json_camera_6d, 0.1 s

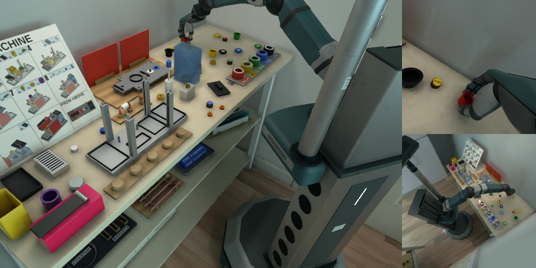R -69 -437 1377, -7 74 67, -62 -55 55, 24, tips 15 27 124, 24 65 126, 7 66 125. Base. Camera 1471, 7 -74 -66
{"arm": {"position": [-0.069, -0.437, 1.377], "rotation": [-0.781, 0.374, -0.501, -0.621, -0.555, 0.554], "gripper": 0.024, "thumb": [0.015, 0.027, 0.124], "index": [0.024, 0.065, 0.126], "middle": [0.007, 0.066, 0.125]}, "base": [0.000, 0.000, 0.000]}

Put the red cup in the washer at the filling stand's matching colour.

{"arm": {"position": [-0.047, -0.446, 1.339], "rotation": [-0.782, 0.375, -0.498, -0.620, -0.554, 0.556], "gripper": 0.009, "thumb": [0.016, 0.035, 0.122], "index": [0.023, 0.059, 0.124], "middle": [0.006, 0.064, 0.124]}, "base": [0.000, 0.000, 0.000]}
